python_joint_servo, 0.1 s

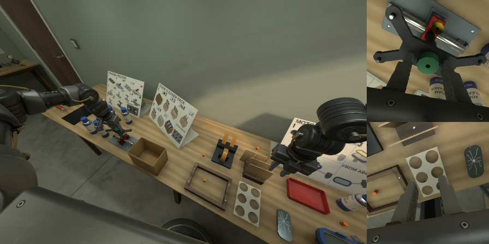R joints 110 44 -118 129 -71 3 12, 419 -291 242, 0 0 -100, -34 -94 0, 31. L joints 93 64 -114 84 -59 0 112, 525 546 146, 18 0 -98, -3 100 -1, 42. Torso joints 829. Base. Camera 128 20 727, 68 17 -71, 24 -97 0
right.servo_j([1.928, 0.760, -2.058, 2.250, -1.233, 0.052, 0.211])
right.gripper.move(0.031)
left.servo_j([1.616, 1.123, -1.986, 1.473, -1.032, -0.008, 1.962])
left.gripper.move(0.042)
torso.move(0.829)
base.move(0.000, 0.000, 0.000)

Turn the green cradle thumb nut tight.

right.servo_j([1.929, 0.760, -2.057, 2.252, -1.233, 0.053, 0.214])
left.servo_j([1.623, 1.015, -2.011, 1.333, -1.155, 0.086, 2.246])
